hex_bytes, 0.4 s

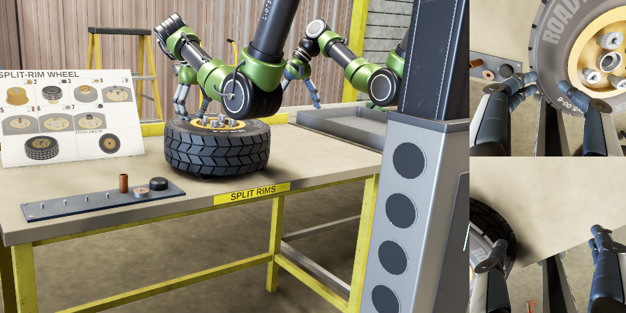R 215 249 1470, 6 100 5, 97 -7 22, 126, tips 0 -75 146, 12 74 147, -12 74 147. L -105 253 1247, 0 100 1, 75 -1 66, 32, tips 0 25 145, 12 -24 146, -12 -24 146. Base. Camera 436, 1 29 96, 100 -5 0

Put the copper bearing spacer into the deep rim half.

7FE7FA7FE80080080000080080080080080080080080080078B3A59058147FA788BDB800800800800800800800800800800800800
